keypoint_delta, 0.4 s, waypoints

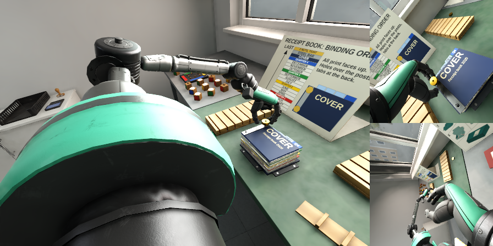R 361 113 -102, -55 -25 80, 56 60 57, 19, tips 15 30 124, 24 64 125, 6 64 125, -10 40 66, -22 39 59. L 214 410 493, -2 100 1, -100 -2 4, 31, tips 15 -24 124, 24 -70 126, 6 -70 126, -10 -40 65, -22 -40 58. Base. Head 73 34. Camera 1250, -11 60 80, 98 18 0

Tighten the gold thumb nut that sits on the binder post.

R500500500502503504497497498t500500500i500500500m500500500l500500500 L498498500510501479494500520t500500500i500500500r500500501l501501501 B500500500 E499500
